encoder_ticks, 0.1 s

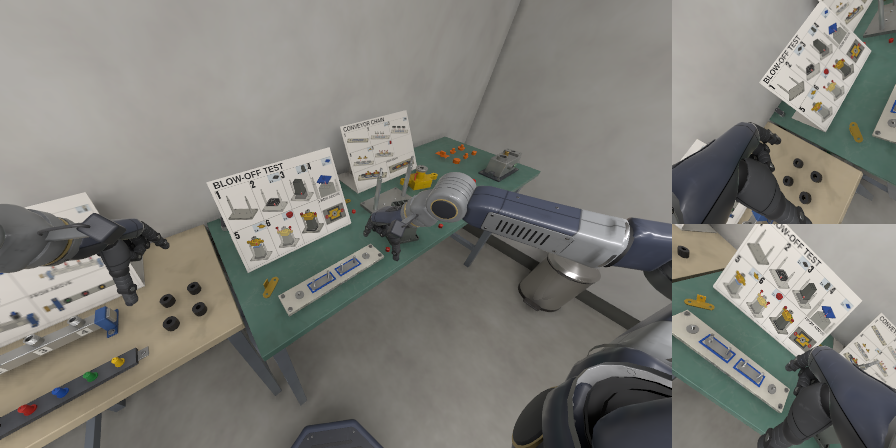R joints 58 97 -91 105 86 -51 18, 500 -169 172, 0 0 -100, 84 54 0, 63, tips 15 -6 125, 15 100 126, 6 44 74, -10 41 66, -22 39 60. L joints 79 83 -51 122 81 -98 36, 393 297 278, 0 0 -100, -100 0 0, 72, tips 15 12 123, 15 -106 124, 6 -43 75, -10 -40 66, -21 -39 60. Torso joints 590. Base. Camera 114 -10 608, 73 -8 -67, -11 -99 0
2713,3150,1010,3246,3021,1467,2254,63,15,-6,125,15,100,126,6,44,74,-10,41,66,-22,39,60,2943,2997,1467,3435,2966,934,2460,72,15,12,123,15,-106,124,6,-43,75,-10,-40,66,-21,-39,60,590,0,0,2048

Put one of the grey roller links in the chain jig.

2712,3151,1010,3245,3021,1467,2255,63,15,-6,125,15,100,126,6,44,73,-10,41,66,-21,40,59,2943,2996,1467,3435,2966,935,2459,71,15,12,123,16,-106,124,6,-43,74,-10,-40,66,-21,-39,60,590,-17,44,1966
